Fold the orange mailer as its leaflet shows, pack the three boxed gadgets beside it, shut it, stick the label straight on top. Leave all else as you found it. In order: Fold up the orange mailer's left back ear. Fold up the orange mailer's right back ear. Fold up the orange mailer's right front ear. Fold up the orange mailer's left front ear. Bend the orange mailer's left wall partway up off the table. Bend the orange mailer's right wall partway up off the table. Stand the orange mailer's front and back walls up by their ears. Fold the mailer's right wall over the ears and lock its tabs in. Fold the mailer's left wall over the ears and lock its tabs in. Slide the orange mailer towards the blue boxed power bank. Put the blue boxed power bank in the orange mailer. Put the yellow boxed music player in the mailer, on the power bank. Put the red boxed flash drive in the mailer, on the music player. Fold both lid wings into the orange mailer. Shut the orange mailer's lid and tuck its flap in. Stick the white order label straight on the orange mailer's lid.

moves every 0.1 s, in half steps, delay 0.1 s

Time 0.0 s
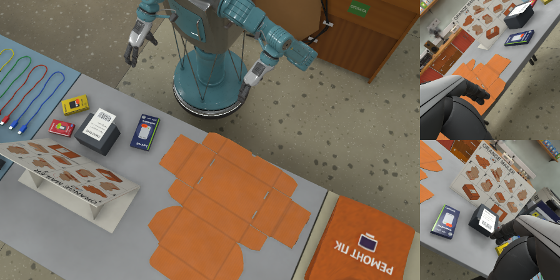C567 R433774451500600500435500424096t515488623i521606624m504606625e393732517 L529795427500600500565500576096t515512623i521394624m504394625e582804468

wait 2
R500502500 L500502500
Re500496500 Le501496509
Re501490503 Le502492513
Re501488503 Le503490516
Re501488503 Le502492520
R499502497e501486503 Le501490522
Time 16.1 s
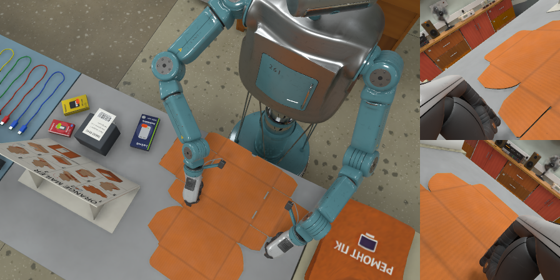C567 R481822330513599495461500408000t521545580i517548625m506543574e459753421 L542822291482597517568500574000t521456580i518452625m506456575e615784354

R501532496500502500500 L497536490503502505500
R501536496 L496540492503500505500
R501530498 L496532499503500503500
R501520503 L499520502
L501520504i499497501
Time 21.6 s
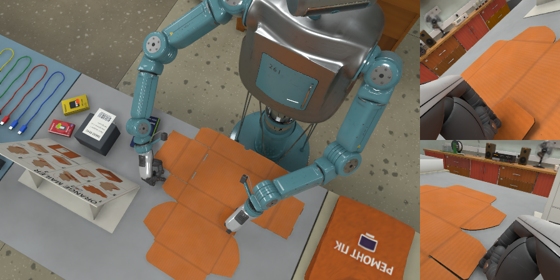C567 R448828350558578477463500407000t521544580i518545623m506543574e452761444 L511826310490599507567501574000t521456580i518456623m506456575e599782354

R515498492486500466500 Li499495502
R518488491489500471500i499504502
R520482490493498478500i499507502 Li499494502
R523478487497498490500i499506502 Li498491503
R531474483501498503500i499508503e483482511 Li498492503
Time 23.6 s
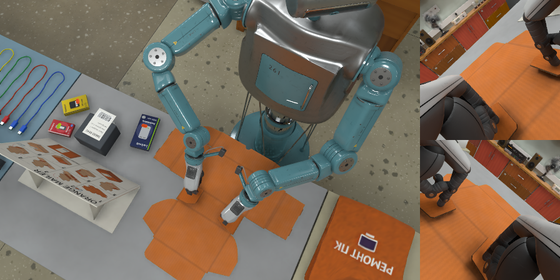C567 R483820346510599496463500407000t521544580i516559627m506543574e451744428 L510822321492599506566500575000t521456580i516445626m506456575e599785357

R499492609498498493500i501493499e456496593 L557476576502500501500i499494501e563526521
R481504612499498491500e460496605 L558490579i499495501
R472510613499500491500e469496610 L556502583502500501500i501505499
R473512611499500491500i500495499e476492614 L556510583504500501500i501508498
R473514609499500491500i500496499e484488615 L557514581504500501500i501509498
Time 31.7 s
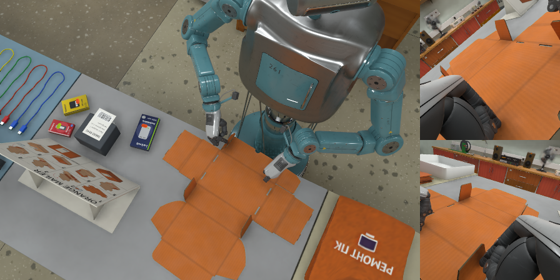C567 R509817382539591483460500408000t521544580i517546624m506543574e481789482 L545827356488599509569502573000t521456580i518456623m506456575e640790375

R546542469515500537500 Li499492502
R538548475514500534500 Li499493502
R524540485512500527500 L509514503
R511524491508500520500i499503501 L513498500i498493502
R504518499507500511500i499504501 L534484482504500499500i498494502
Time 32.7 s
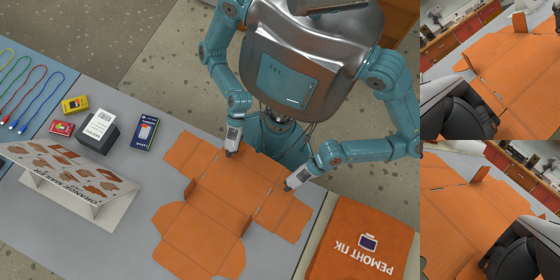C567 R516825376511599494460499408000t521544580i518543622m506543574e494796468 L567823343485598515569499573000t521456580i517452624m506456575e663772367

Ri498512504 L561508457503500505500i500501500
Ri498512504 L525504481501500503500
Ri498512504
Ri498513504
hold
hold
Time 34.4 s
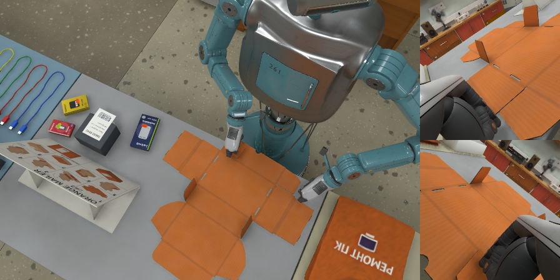C567 R516825376511599493460498408000t521544580i518545624m506543574e494796468 L574827338481597518569500572000t521456580i518454624m506456575e668766366

L487510506514502515500
L482508509520502522500i500498501
Ri497520504 L486508510525502525500i499497501
L487508513529500527500i499495502
L490508509527500526500
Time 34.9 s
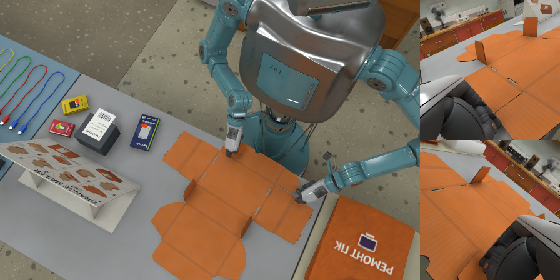C567 R516825376511599493460498408000t521544580i517547624m506543574e494796468 L572828339467589532570500572000t521456580i518457623m506456575e670761362

Ri497519504 L490506509523500525500i499493502
Ri497519504 L489506507520500522500
L487502506519500519500
R505530504504498499500 L487498506520498517500i498490503
L487490508518500517500
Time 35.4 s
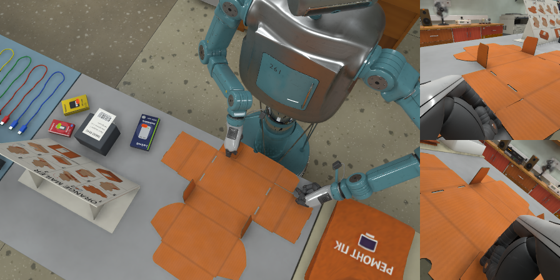C567 R516824376510599493460498409000t521544580i517549625m506543574e494796468 L572828339451574547569500572000t521457581i518458623m506456575e669758359

L483482511515500518500i498488504
Ri498516503 L477476513i498488504
L472476520502500501500i498487504
L468482525496502492500i498487504
Ri498515503 L468488527495502490500
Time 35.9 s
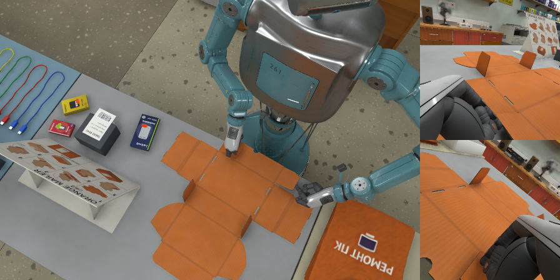C567 R516824376510599493460497408000t521544580i517549625m506543574e494796468 L569821340446567550569500573000t521456580i519460621m506456575e670756357

L470490532494502492500
L471494535494502492500i497482506e488488479
L466500537493504489500i497481506e489514494
Ri498515503 L452504543487502483500i497481506
L447508545482500477500i496480506
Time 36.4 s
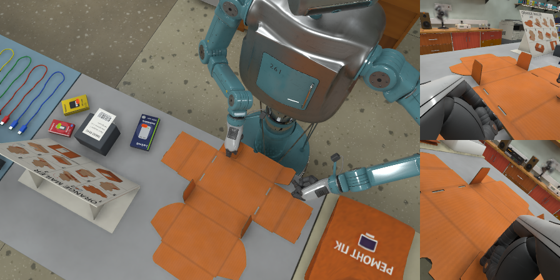C567 R516825376510599493460497408000t521544580i517549625m506543574e494796468 L563813344452575545570502571000t521457581i519460621m506456575e668751352

Ri498514503 L465522535487496481500i496478506
L487534519i495475507
Li495474507
Ri498513503 Li495476506
Ri498512503 L503538503i495472506
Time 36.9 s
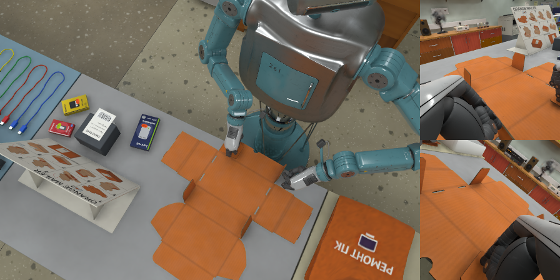C567 R516824376510599492460497408000t521544580i517550625m506543574e494796468 L557810348456581539569503572000t521456580i518458622m506456575e666758355

L495528509498498489500
L486518516494494485500i494470507
Ri498514503 L472518520491494484500i494469507
L456506523487498487500i498490501
L457512526484500484500i499500500
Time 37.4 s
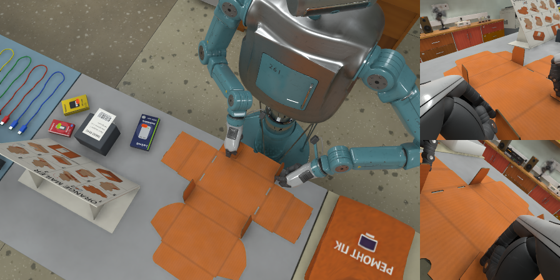C567 R515824376510599493460497408000t521544580i517549625m506543574e494796468 L553813352463586534567500574000t521456580i514428629m506456575e659769357

Ri498516504 L461518523485500482500i502514499
Ri498510503 L464526519485500482500i502515498
L469532517485500482500i502515498
Ri498513503 L474536514485500482500
Ri498512503 L479536512484500484500i501507498
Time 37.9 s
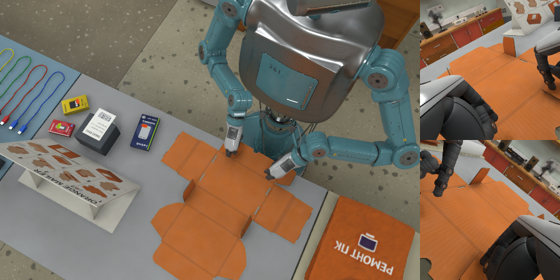C567 R515824376510599493460497408000t521544580i517549625m506543574e494796468 L543820358479596520567500574000t521456580i516446626m506456575e643782361

L487534508486500485500i501505499
R505528504 L492528499489500488500i501505499
R498516499506498500500i498511502 L485504470489500488500
R493506496506496500500 L478482440489500488500
R487500487504496501500i498512502 L475476430492500491500e464482458
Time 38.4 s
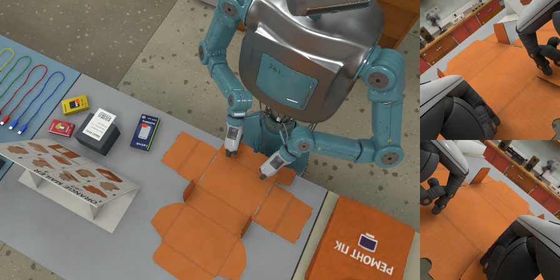C567 R515824376510599495461499408000t521544580i517552625m506543574e493796466 L540823352491599508567500574000t521456580i517453624m506456575e633786360

R482496483i499506502 L479484436e479480463
R484494484502500501500i500501500 L485488440500500500500
R485492482501500503500i501495499 L491490440
R486492480i501494498 L509492444501500503500
R486494480i501494499 L529498451503500503500
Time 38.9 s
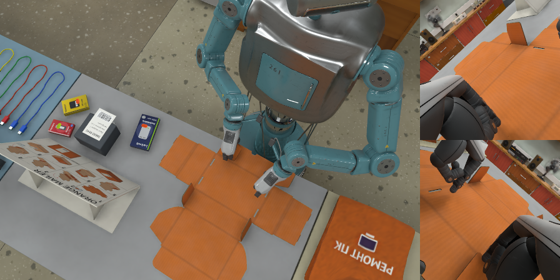C567 R511822371508600496462500407000t521544580i516555626m506543574e491795461 L537820336492599508567500574000t521456580i518453624m506456575e630781352

R486494480i501495499 L541502455503500503500
R486494480502500501500i501495499 L543502453503500503500
R486496480501500503500i500498500 L548502459503500503500
R486496480i500498500 L553504463503500505500
R486496480 L556504466503500505500
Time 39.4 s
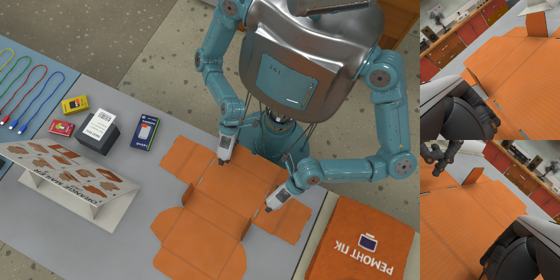C567 R508821366507600497462500407000t521544580i517549625m506543574e490794456 L547820326489599510567500574000t521456580i518453624m506456575e643774350

R484496480499500502500 L556506466503500503500
R482500483501500503500 L554506465503500503500
R480502485 L554506465503500503500
R479506487501500503500 L556504466503500503500
R479506487 L556504466503500503500
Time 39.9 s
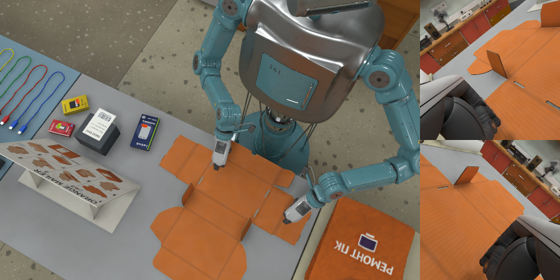C567 R502821361506600498462500407000t521544580i517548625m506543574e488793452 L563821316485598513567500574000t521456580i518453624m506456575e656764350

R479508489501500503500 L554504465503500503500e535456495
R478508490 L554506465503500503500
R480510491501500503500 L556506464503500503500
R482510492 L553504469503500503500
R487506496499500502500 L532502479
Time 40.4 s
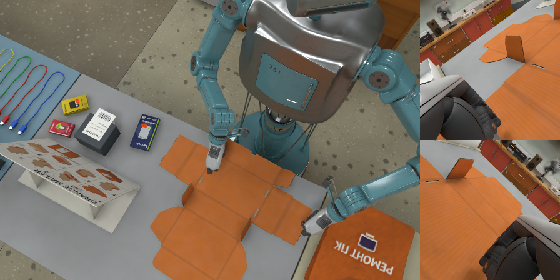C567 R497823359504600499462500407000t521544580i517548625m506543574e486792451 L576822307482597516567500574000t521456580i518453624m506456575e664754349

R494502498
hold
hold
hold
hold
L499500502
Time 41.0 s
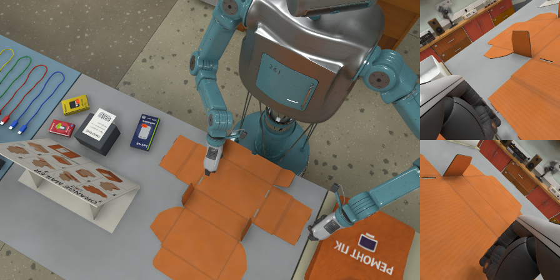C567 R496823358503600498462500407000t521544580i517548625m506543574e486792451 L579822306482597516567500574000t521456580i518453624m506456575e664753349

hold
L501500503
hold
hold
hold
R493514489500498500500 L495518496502498501500
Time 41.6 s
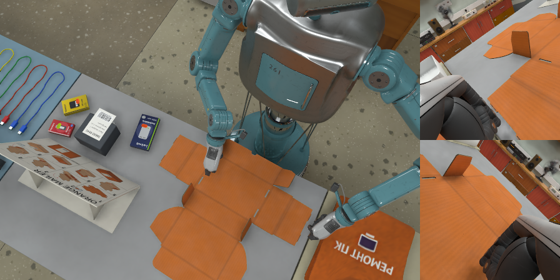C567 R496823358503600498462500407000t521544580i517548625m506543574e486792451 L579822306482597516567500574000t521456580i518453624m506456575e664753350

R487528481502496501500 L492534493503496503500
R490532486 L493532496
R497528495 L496522501504498506500
R501524503 L489512507511500512500
R503524505503500499500i499505502 L487508508519500519500
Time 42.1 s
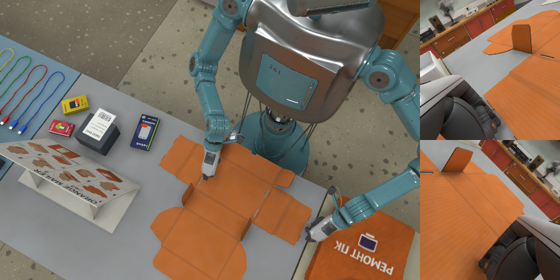C567 R494827355503600498464499407000t521544580i518543623m506543574e486791449 L577828306478596519566500575000t521456580i518454624m506456575e662757350

Ri499506502 L490510503523500525500
L492510506526500528500
L492510506526500530500
R504522506 L492508506526502530500
L489502507525502527500
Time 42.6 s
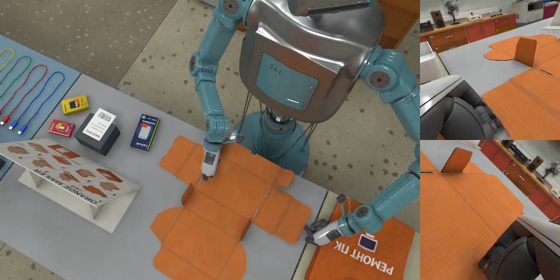C567 R494827355503600498464499407000t521544580i518543623m506543574e485792450 L577828305457582537565500576000t521456580i518456623m506456575e660762351

Ri499507503 L489494509521502524500i499495502
Ri499508503 L487484508517500518500
Ri498510503 L484476509512500515500i499494502
Ri498513504 L481466513i499493502
Ri498514504 L478458516500502500500i498491503
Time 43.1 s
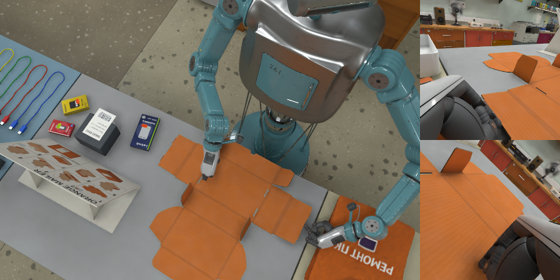C567 R493827355503600498464499407000t521544580i518543623m506543574e485792450 L575822306444568548565500576000t521456580i518456623m506456575e659765353

Ri498514504 L470444519496502494500i498490503
Ri498514504 L463432523493502489500
Ri497517505 L453426526490500486500i499495502
Ri498514505 L451426528486500485500i500501500
Ri497519505 L444432534485502482500i500502499
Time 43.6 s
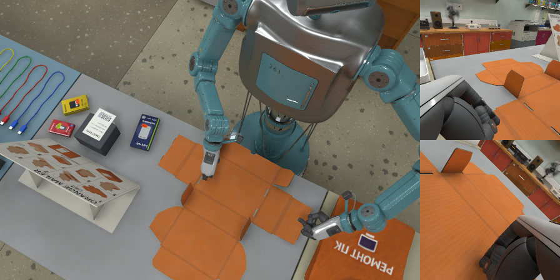C567 R494827355503600498464499407000t521544580i518545623m506543574e485792450 L567807312451575543566500575000t521456580i517449626m506456575e664751348

Ri498514504 L439442536484500480500
L435454535482500479500
Ri498515504 L436464533482498479500i500502500
Ri498514503 L439474530484498480500i500503499
L452480524485498482500i500502500
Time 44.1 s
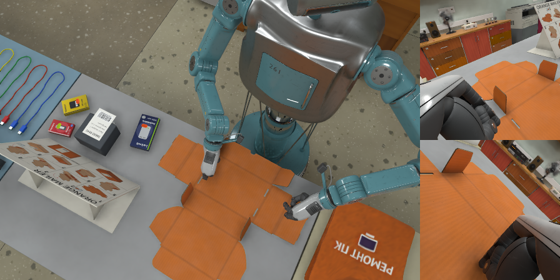C567 R494827356503600498464499407000t521544580i518544623m506543574e485792450 L552794322466589530566500575000t521456580i517452624m506456575e654754341

Ri498515504 L499478497485500482500i500499500
L544476471485500482500
L560496461486500485500e533460503
Ri497516504 L548522470488500485500i500498501
Ri497517504 L525524481i500498501
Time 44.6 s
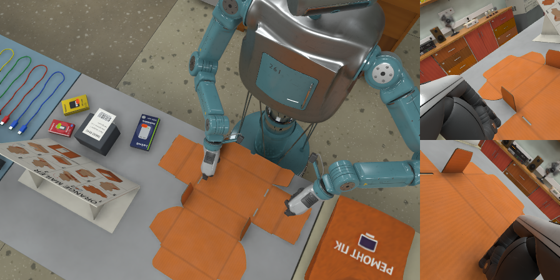C567 R494827356503600498464499407000t521544580i518544623m506543574e485792450 L557791318480597517565500576000t521456580i518454624m506456575e655749340

hold
hold
Ri497518504
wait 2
Ri497519504 L499502496
L498502493
hold
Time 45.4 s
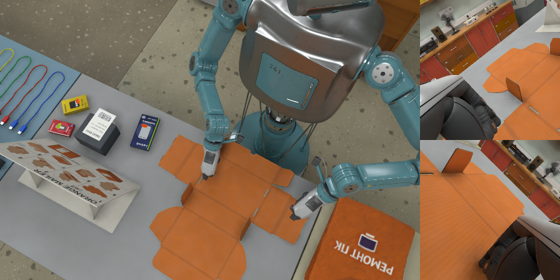C567 R494827356503600498464499407000t521544580i518544623m506543574e485792450 L559793316483597515566500576000t521456580i518452625m506456575e656749340

Ri497520505
hold
Ri497521505
Ri496522505 L509514511505500504500
L523538537513500513500
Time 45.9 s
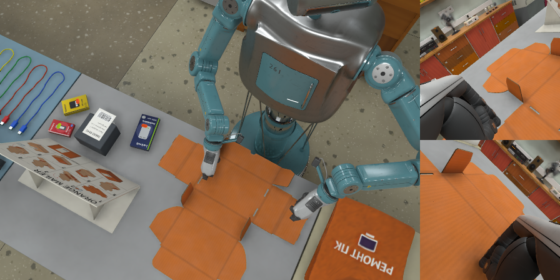C567 R494827356503600498464499407000t521544580i518545623m506543574e485792450 L560794317482597516566500576000t521456580i518452625m506456575e657749341

Ri496523505 L534556556518500521500
L536560561519500524500
L533560558521500524500
L528562554521500524500
L521562545521500524500
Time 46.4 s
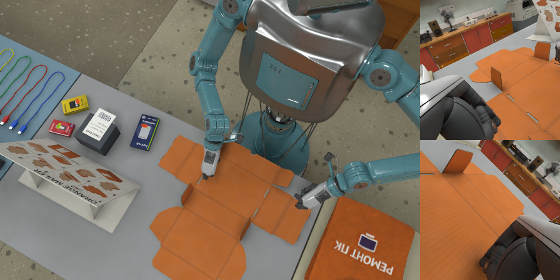C567 R494827356503600498464499407000t521544580i517547624m506543574e485792450 L567807332464588531566500576000t521456580i518452625m506456575e669744350

L514562539523502525500
Ri497522504 L504558525520500522500
L494550511513500517500
L482536509509500511500
Ri497521503 L469514511504500506500
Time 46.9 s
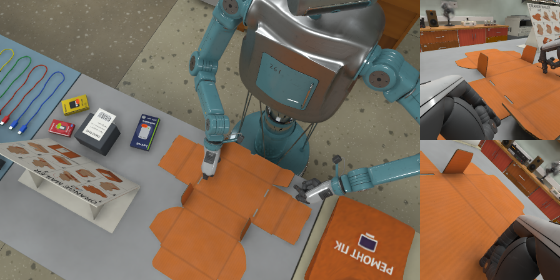C567 R494827356503600497464499407000t521544580i517549625m506543574e485792450 L569821341449574544566500575000t521456580i518452625m506456575e668748350

Ri497519503 L464494519
L466476520497500495500
Ri497518503 L461470523491500489500
L449472527484500480500
Ri497517503 L439480530477500473500i499500500
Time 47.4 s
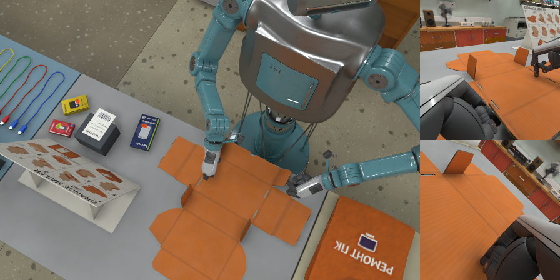C567 R494827355503600497464498407000t521544580i517550625m506543574e486792450 L559817347452577542566500575000t521456580i518452625m506456575e665761357

L437492531474498470500
Ri498516503 L438510532474500470500
Ri498515502 L443528531476500471500
Ri498514502 L451540528476500471500i500499500
Ri498513502 L460548524476500471500
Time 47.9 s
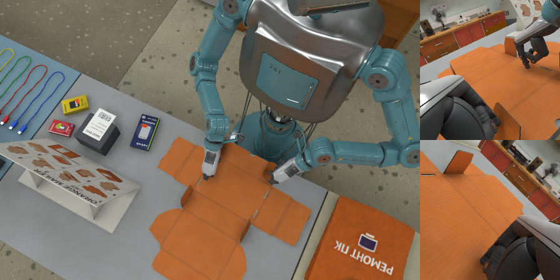C567 R494827355503600497464498407000t521544580i517551625m506543574e486792450 L545820355475594523566500575000t521456580i517453624m506456575e644782362

L466534499477500473500
Ri498513502 L472500459482500479500e441506476
Ri498512502 L478482433489500488500i499497501
L483482431
Ri498512502 L486488436
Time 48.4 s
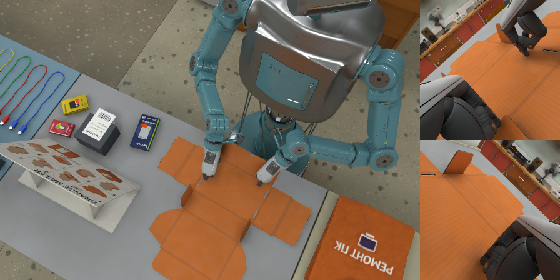C567 R494827355503600497464498407000t521544580i517550625m506543574e486792450 L538822347492599507565500576000t521456580i517454624m506456575e630785358

L488490437
L499492441i500499500
Ri498511502 L519494445
L534498450501500503500
L538500451503500503500
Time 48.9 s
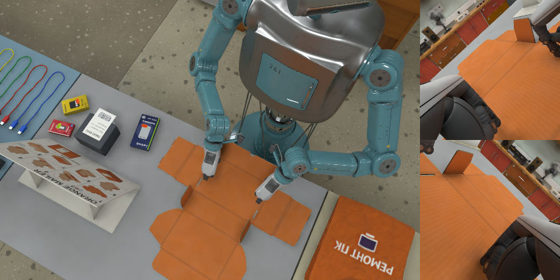C567 R494827355503600497464498407000t521544580i517550625m506543574e486792450 L539820332492599507565500576000t521456580i518454624m506456575e633780352

Ri498511502 L541502455503500503500i500498501
L548504459503500503500
Ri498510502 L554506465503500503500e555466493
L554506465503500503500
L554506465505500504500
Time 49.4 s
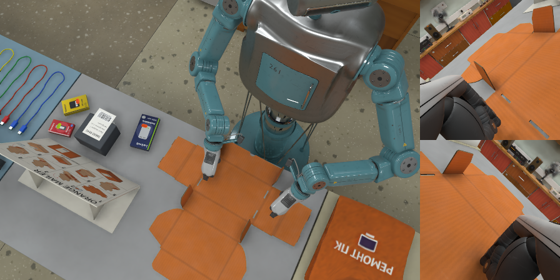C567 R494827355503600497464498407000t521544580i517550625m506543574e486791450 L551820322488599510566500576000t521456580i518453624m506456575e646772350

L554506465505500504500
L554504465503500503500
L554504465503500503500
L554506465503500503500
Ri499510502 L552506465503500503500
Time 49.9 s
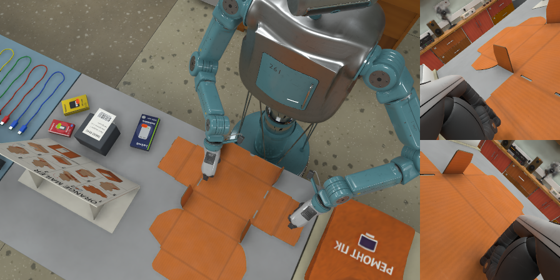C567 R494827355503600497464498407000t521544580i517549625m506543574e486791450 L566821313485598513566500575000t521456580i518452624m506456575e657763350

L553506467503500503500
Ri499509502 L553504467503500503500
L541504472503500503500
L520502486
Ri498509502
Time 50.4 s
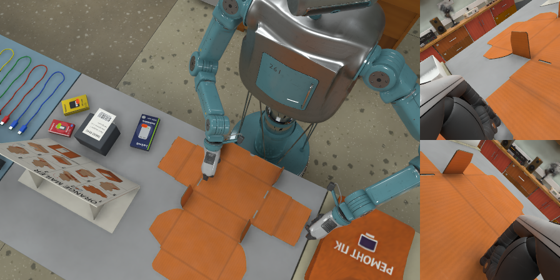C567 R494827355503600497464498407000t521544580i517549625m506543574e486791450 L578822305482597516566500575000t521456580i518452624m506456575e663755350

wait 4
L498502499
hold
hold
R502528507 L495518496501500503500
R502530507 L492534493503498503500
